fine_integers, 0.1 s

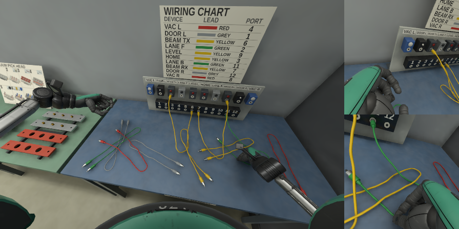R 336 -347 15, 16 16 -97, 73 -68 0, 0, tips 17 41 125, 17 51 125, 6 43 74, -10 41 66, -21 39 60. L 482 291 216, -22 -73 -65, -97 24 5, 11, tips 17 -28 106, 17 -66 108, 6 -43 74, -10 -40 66, -22 -39 60. Base. Head 0 45. Camera 89 1 595, 70 0 -72, 0 -100 0
33637,-34685,1469,-27868,-12100,-3203,0,1725,4134,12483,1668,5138,12535,597,4342,7427,-997,4056,6630,-2144,3918,5990,48207,29058,21603,14732,-18365,6240,1110,1720,-2847,10645,1741,-6569,10756,642,-4344,7412,-990,-4018,6604,-2175,-3912,5955,0,0,0,-17,7842

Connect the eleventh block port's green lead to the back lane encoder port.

30848,-36841,1040,-27739,-12290,-3054,0,1527,4644,12432,1711,4817,12431,592,4373,7457,-1003,4085,6632,-2068,3858,5923,48172,28995,21647,14739,-18374,6233,1138,1739,-2787,10636,1716,-6578,10757,641,-4346,7424,-993,-4010,6598,-2156,-3914,5966,12,-8,0,-15,7822
